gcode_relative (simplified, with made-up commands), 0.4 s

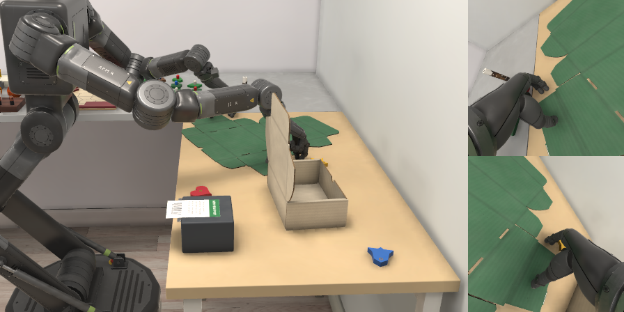R 657 -146 820, -10 -6 -99, 89 43 -11, 92, tips 15 -7 125, 23 99 126, 6 101 125, -10 40 66, -21 39 60. L 488 242 818, -9 -5 -99, -90 -43 11, 61, tips 15 -8 124, 23 -84 125, 6 -85 125, -10 -40 66, -22 -39 60. Base. Camera 428 -1575 1455, 5 91 -40, 100 -5 1

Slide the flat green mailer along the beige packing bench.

T1 G91 G1 X-18.9 Y-7.9 Z2.3 A0.1 B-0.4 C-1.2 S92.4
T2 G91 G1 X-12.6 Y-5.0 Z1.7 A-0.1 B0.0 C-0.8 S64.0
T2 M100 (middle) -0.1 -1.0 0.6
